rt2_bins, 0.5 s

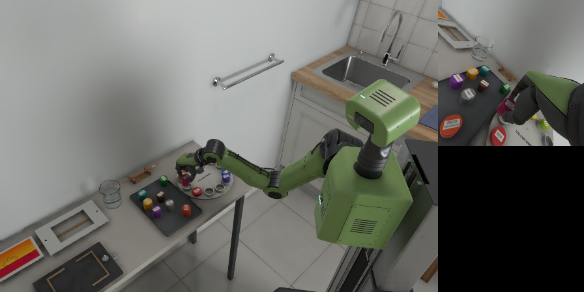R 579 -295 110, 7 -3 -100, 90 -43 7, 17, tips 15 23 124, 15 67 125, 7 44 67, -10 40 59. Base. Camera 376 678 1117, 6 -76 -65, -99 -11 4

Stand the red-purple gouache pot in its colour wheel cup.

0 60 115 115 128 129 102 250 128 128 128 128 128 128 128 129 125 128 129 126 128 128 128
